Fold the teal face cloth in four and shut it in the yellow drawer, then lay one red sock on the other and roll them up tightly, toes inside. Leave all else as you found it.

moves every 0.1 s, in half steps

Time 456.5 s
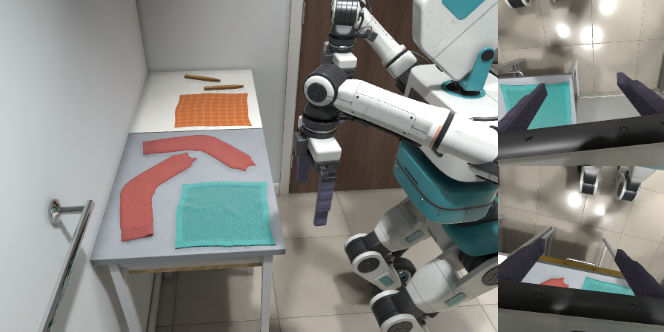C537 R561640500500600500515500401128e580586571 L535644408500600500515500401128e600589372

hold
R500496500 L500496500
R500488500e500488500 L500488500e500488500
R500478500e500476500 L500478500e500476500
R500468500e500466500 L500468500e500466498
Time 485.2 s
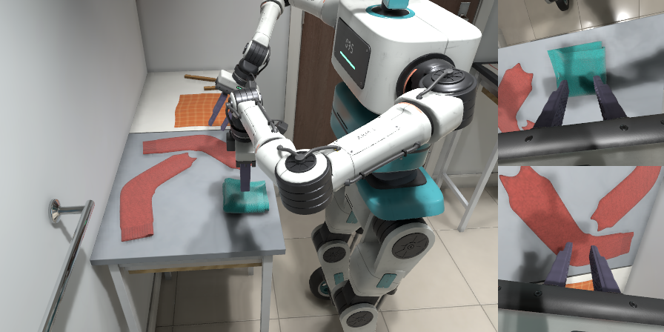C537 R476669525453588496412453494032e531582593 L499670455499598519503519402046e524602373

L482490443504500500500e526484453
L489494464e517488471
L495498484
L498500496500500498500
hold
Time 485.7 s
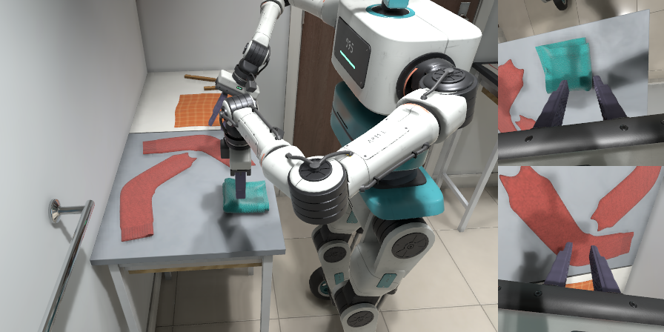C537 R476669525453588497412453494032e531581593 L497669448500598521503521402046e528600366

L500500500
L500502500
L502512502
L506526504500498500500
L510544506500496500500
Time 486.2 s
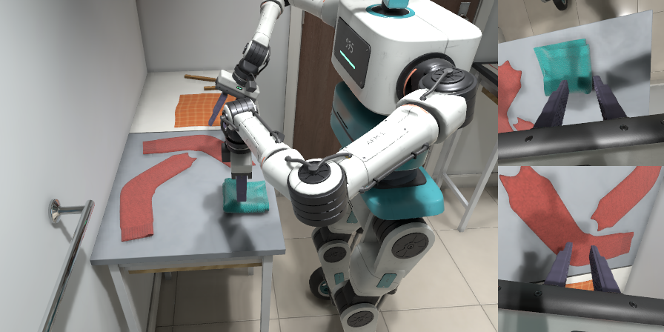C537 R476669525453588497412453494032e531581593 L498673449500598521504521402046e529601366

L514558506
L514562506500496500500
L510558506
L506544504
L504530502
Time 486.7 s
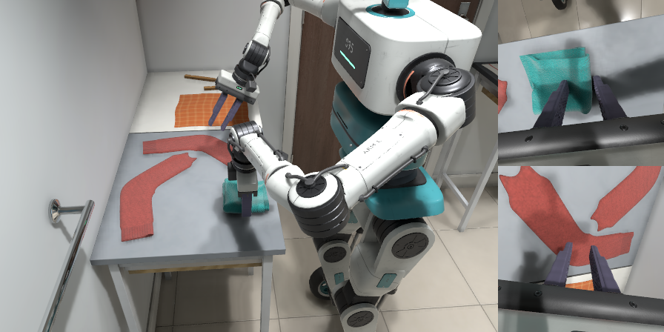C537 R476669525453588497412453494032e531581593 L500688450499598521506521402046e530609368

L502516502500498502500
L502510502
L500506500500500500500
hold
hold
L500504500500500500460
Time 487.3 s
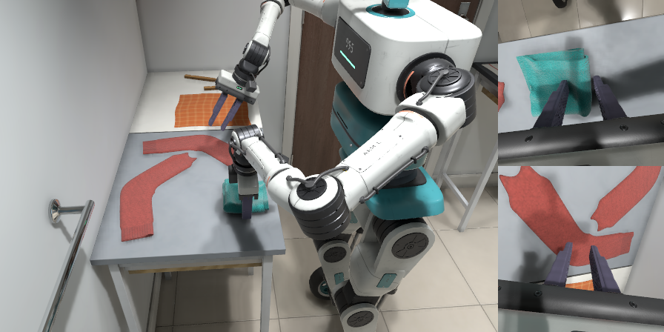C537 R476669525453588497412453494032e531581593 L501689451498598521507521402046e530611368

L500504500500500500460
L500504500500500500460
hold
L502506494498500498490
L502510494496500498494
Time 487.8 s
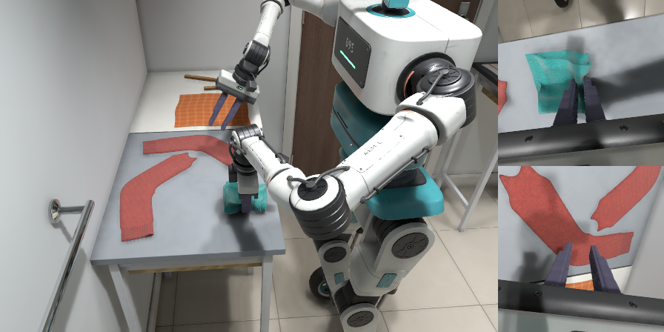C537 R476669525453588497412453494032e531581593 L500689451498597522506522403011e531611368

L502510494496500498494
L502510494498500500494
L502510494498500500493
L502508496498500498492
L502510496496500498494
